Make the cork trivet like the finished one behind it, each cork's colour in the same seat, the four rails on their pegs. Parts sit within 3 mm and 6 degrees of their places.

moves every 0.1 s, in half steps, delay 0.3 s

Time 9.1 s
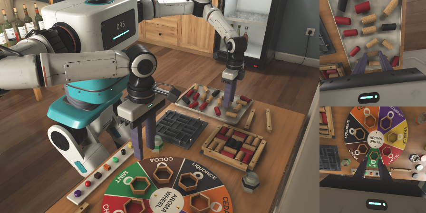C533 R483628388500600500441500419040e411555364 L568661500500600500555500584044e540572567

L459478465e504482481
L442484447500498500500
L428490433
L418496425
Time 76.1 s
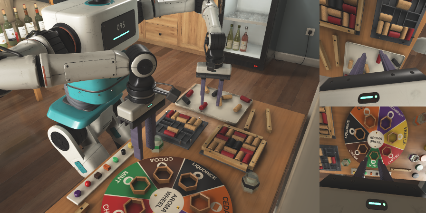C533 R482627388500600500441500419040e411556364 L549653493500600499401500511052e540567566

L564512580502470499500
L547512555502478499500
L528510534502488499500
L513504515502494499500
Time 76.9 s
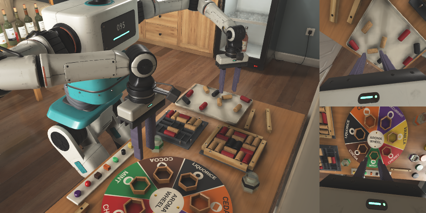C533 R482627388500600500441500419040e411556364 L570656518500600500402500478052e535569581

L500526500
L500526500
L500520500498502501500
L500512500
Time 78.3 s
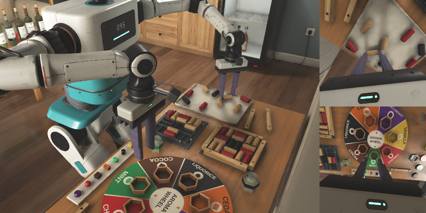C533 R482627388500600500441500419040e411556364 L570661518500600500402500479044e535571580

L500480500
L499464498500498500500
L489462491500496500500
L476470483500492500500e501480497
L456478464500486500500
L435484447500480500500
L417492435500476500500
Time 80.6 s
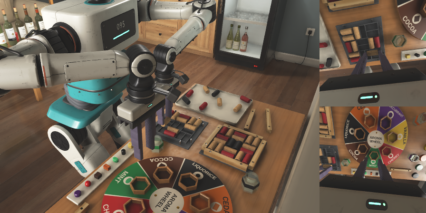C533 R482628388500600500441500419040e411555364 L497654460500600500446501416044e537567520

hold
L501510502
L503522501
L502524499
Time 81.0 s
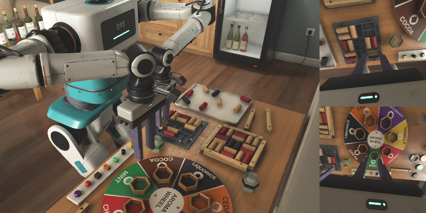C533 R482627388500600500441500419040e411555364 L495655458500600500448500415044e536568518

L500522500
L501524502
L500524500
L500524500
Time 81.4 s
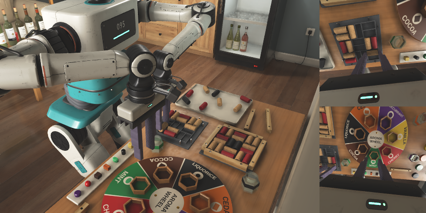C533 R482627388500600500441500419040e411555364 L495659458500600500448500415044e536570518

L500524500
hold
hold
L500512500
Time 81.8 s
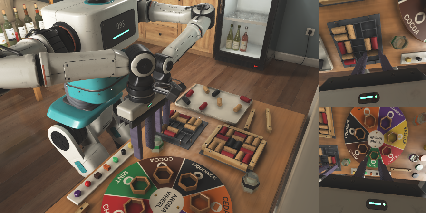C533 R482627388500600500441500419040e411555364 L495661458501600500448500415044e536571517

L500504500501500502510
L500502500501500502508
hold
L500500500
hold
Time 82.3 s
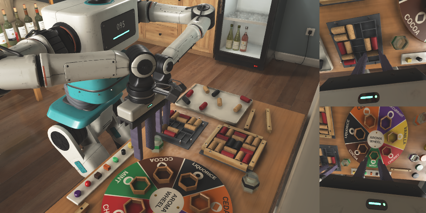C533 R482628388500600500441500419040e411555364 L495661458500600500448500415044e536572517

hold
L500500500
hold
hold
L500484500
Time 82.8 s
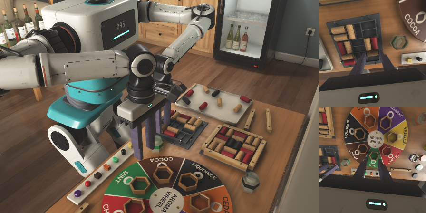C533 R482627388500600500441500419040e411555364 L495662458500600500448500415052e536572517

L500472500500500500460
L503478498
L505492497
hold
L502500499
L500508500
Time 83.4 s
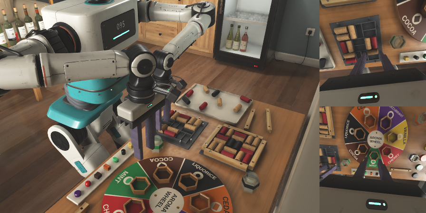C533 R482627388500600500441500419040e411555364 L495658458500600500448500415040e536570518

L500516500
L500520500
L500522500
L498520501
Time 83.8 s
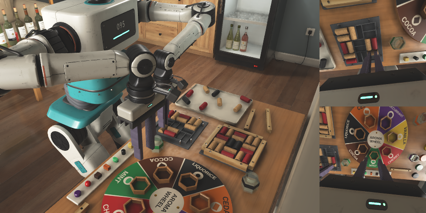C533 R482627388500600500441500419040e411555364 L496658458500600500448500415012e536570518

L498524501
hold
hold
L498500501
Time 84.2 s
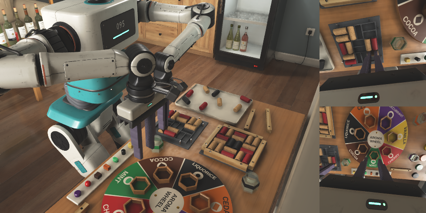C533 R482627388500600500441500419040e411555364 L496660458500600500448500415012e536571517

L502478503500500500540
L511468509
L523472523
L547480543500502500500
L569488562501504502500
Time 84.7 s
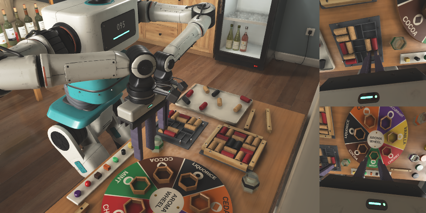C533 R482628387500600500441500419040e411555364 L496658458500600500448500415012e536570518

L586494577501504502500e521484609
L596498587500504500500
L598500590502504499500
L598504590502504499500
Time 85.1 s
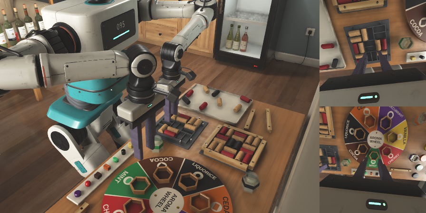C533 R482627388500600500441500419040e411555364 L506653467500600500446500416052e540567531

L590510582
L576512569500502500500
L554512548502502499500
L532510529502502499500
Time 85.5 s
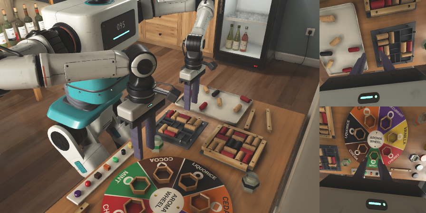C533 R482627388500600500441500419040e411556364 L530653489500600500444500417052e541566563

L515506514e497492507
Le499492503
hold
L499500498
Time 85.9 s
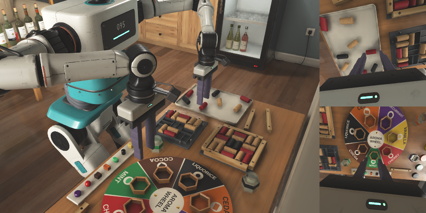C533 R482627388500600500441500419040e411556364 L540656498500600500443500418052e539568570

L500502500
L500512500
L500524500
L502524499
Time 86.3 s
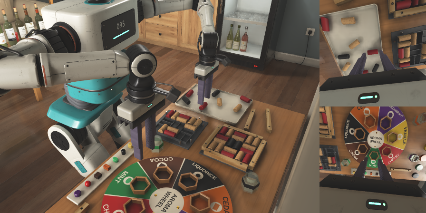C533 R482627388500600500441500419040e411555364 L540656498500600500443500418052e539567571

L502518499
L500510500
hold
hold
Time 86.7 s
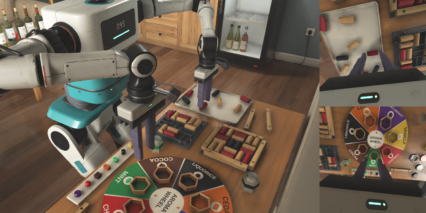C533 R482627388500600500441500419040e411555364 L541660498500600500443500418052e539568570

L500500500500500500485
hold
hold
hold
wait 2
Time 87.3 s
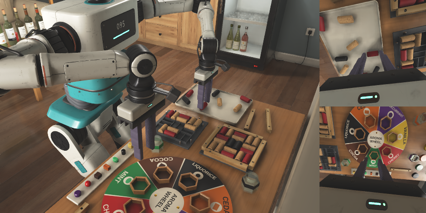C533 R482627388500600500441500419040e411555364 L540661499500600500443500418052e539569570

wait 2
L500482500
L499464498
L494462487
L488470472
L476478444500498500500
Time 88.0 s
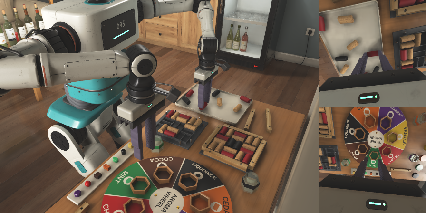C533 R482628388500600500441500419040e411555364 L541660498500600500443500418044e539568570

L464484418
L455492398500496500500e513494392
L450498384500496500500e505492376
L448502378500496500500
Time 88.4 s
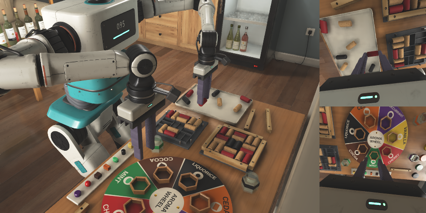C533 R482627388500600500441500419040e411555364 L538652492500600500443500418044e540566564

L448504381498496501500
L451508393497496499500
L460512409
L472512434497498499500
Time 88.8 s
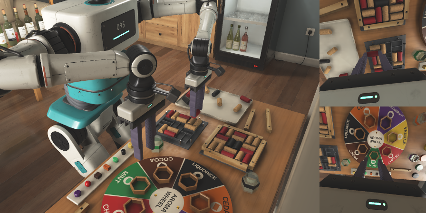C533 R482628388500600500441500419040e411556364 L527652467500600501445501416044e541565538

L485508460
L493504483
L499502496
hold
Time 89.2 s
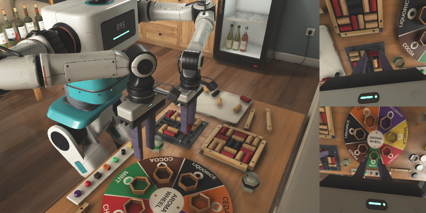C533 R482628387500600500441500419040e411555364 L517654446500600501448501415044e535569516

hold
L500512500
L500522500
L501524502
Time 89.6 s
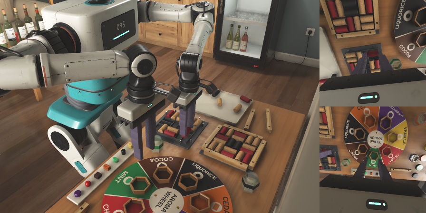C533 R482627388500600500441500419040e411556364 L517654445500600500448500415044e535569516

L501522502
L500524500
L499524498
L500526500
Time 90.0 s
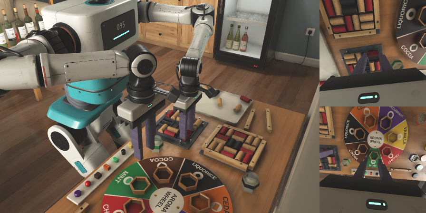C533 R482628388500600500441500419040e411556364 L517659445500600500448500415044e535571515

L500526500
hold
hold
L500512500
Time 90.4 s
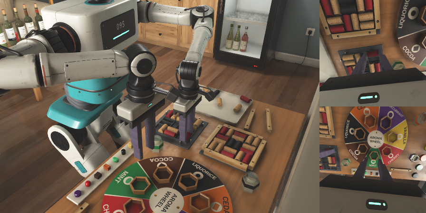C533 R482627388500600500441500419040e411555364 L517661445500600500448500415044e535573515

L500504500500500500510
L500502500500500500508
hold
hold
hold
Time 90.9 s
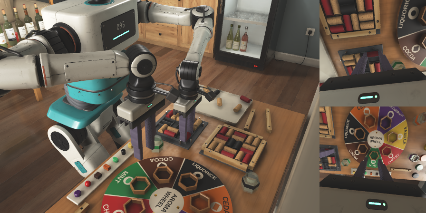C533 R482628388500600500441500419040e411556364 L517661445500600500448500415044e535573515

hold
hold
hold
L499486503
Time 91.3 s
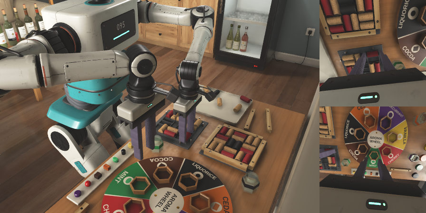C533 R482627388500600500441500419040e411556364 L517661445500600500448500415052e535573515

L502470503
L510466508
L521474517
L543480534501502502500
L561486550501504502500
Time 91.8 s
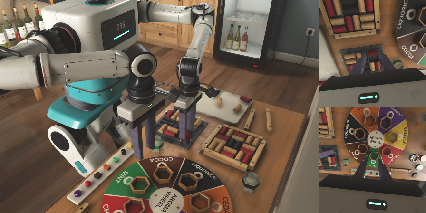C533 R482627388500600500441500419040e411556364 L518657445500600500448500415052e535571516

L576492562500506500500
L585498571500506500500
L590500574500506500500
L590500574502506499500e509494574
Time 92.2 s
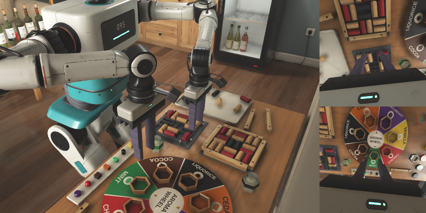C533 R482627388500600500441500419040e411556364 L528653454500600500446500416052e539568524

L590500574502506499500e505494564
L590500572500506500500e502496559
L590504572500506500500e500506553
L588504573502506499500e498508547
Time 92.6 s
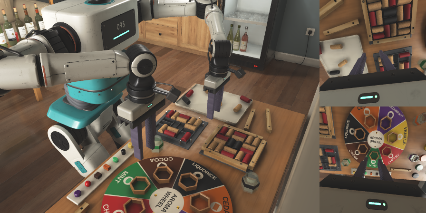C533 R482627388500600500441500419040e411555364 L548653470500600500442500419052e542568541

L579508567502506499500
L567512556
L549512539500504500500
L530508523
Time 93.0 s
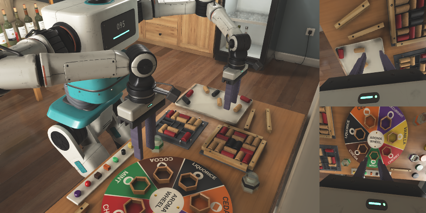C533 R482627388500600500441500419040e411555364 L568653486500600500438500421052e542568554

L514504510
hold
hold
hold
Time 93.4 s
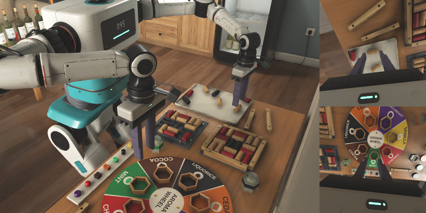C533 R482627388500600500441500419040e411555364 L577656494499600500436499423052e542571558

hold
L500514500
L500528500
L500530500
L500522500
hold
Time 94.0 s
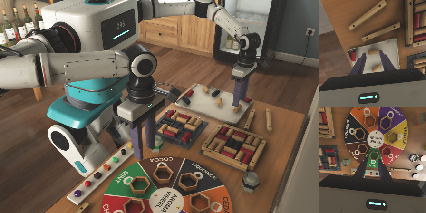C533 R482627388500600500441500419040e411555364 L577658494500600500436500423052e542572557

L500504500
hold
L500500500502500499485
hold
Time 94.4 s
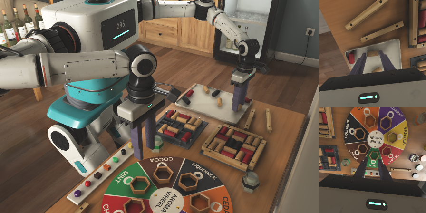C533 R482627388500600500441500419040e411555364 L577662494500600500436500423052e542573557

hold
hold
hold
hold
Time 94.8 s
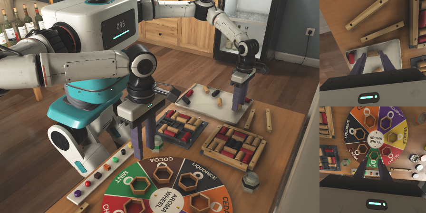C533 R482627388500600500441500419040e411555364 L577662494500600501436501423052e542573557

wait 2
L500482500
L499464498
L490462492
L477470484500498500500
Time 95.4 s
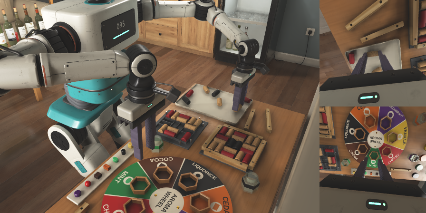C533 R482628388500600500441500419040e411555364 L577661494500600501436501423044e542573557

L454478468
L434484453500496500500
L416490441500494500500e501482470
L404496434498494501500
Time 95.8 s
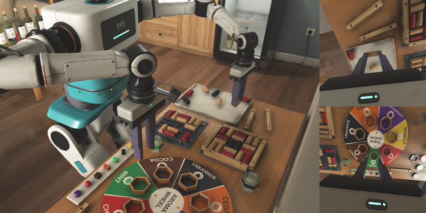C533 R482627388500600500441500419040e411555364 L571653490500600500437501422044e542569557

L402500431499494503500
L402500431499494503500
L402500431500494500500
L402500431500494500500
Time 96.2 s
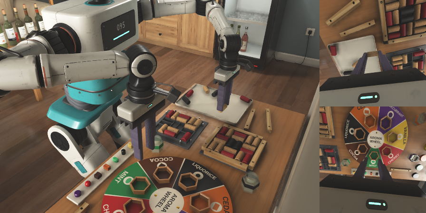C533 R482628388500600500441500419040e411556364 L554652478501600500440501420044e542567551

L402504431498494501500
L403506433498494501500
L412510439500494500500
L425512447500496500500
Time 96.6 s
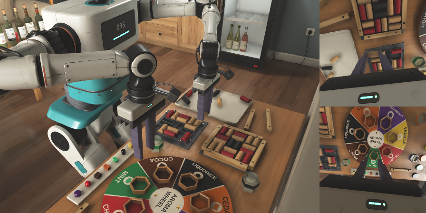C533 R482627388500600500441500419040e411556364 L533652463501600501444501417044e541566537

L448510463498496501500
L469508480
L486506490
hold
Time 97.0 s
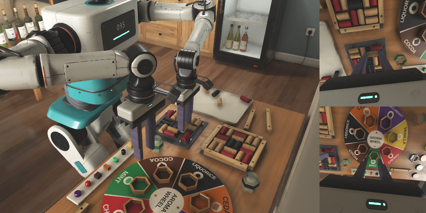C533 R482628388500600500441500419040e411556364 L514654450501600501447501415044e537568520

hold
hold
L501510502
L501520502
L501524502
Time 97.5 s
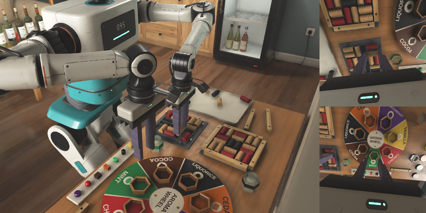C533 R482628388500600500441500419040e411556364 L512655448500600500448500415044e536569517

L502522499
L502524499
L500524500
L500524500
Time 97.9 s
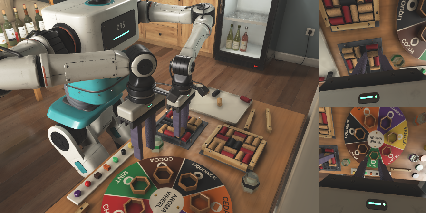C533 R482628388500600500441500419040e411556364 L512659448500600500448500415044e536571516

L500524500
L501526502
hold
hold
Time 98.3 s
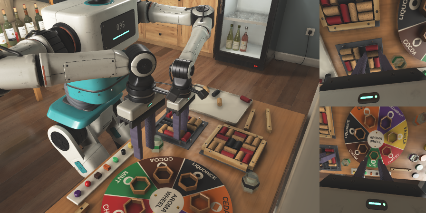C533 R482627388500600500441500419040e411556364 L512661448500600500448500415044e536573516

L500514500
L500504500501500502510
L500502500500500500508
hold
hold
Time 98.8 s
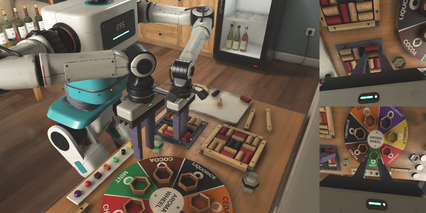C533 R482628388500600500441500419040e411556364 L512662448500600500448500415044e536573516

hold
L500498500
hold
hold
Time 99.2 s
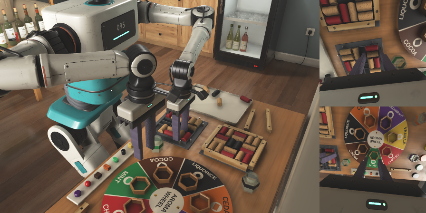C533 R482627388500600500441500419040e411556364 L512662448500600500448500415054e536573516

hold
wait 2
L501484502
L502468503
L508466512500498500500
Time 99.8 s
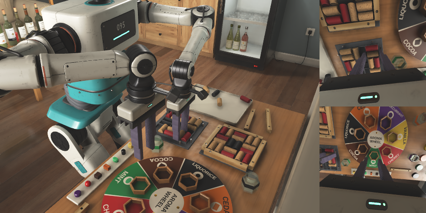C533 R482627388500600500441500419040e411556364 L512662448500600500448500415052e536573516

L520472525501494502500e511476531
L540480548501490502500
L558486571500486500500
L574492590500482500500
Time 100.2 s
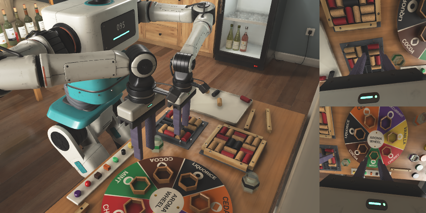C533 R482627388500600500441500419040e411556364 L513656450500600500449500414052e536570518

L583496601500480500500
L585500604500478500500
L585502604503478501500
L587502606503480501500e491496603
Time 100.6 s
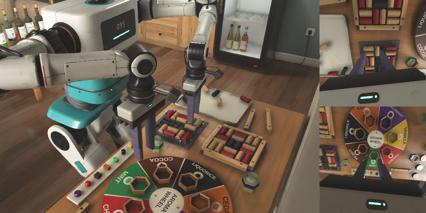C533 R482628388500600500441500419040e411555364 L530653470500600499461500408052e542566542

L585504604502480499500e485498595
L576508593502480499500e483502577
L564514580502484499500e483506560
L547512555500488500500e487504541
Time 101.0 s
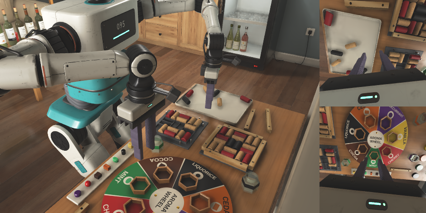C533 R482627388500600500441500419040e411555364 L546653490500600500475500403052e541566560

L528508534e494504519
L513504515502498499500
hold
hold
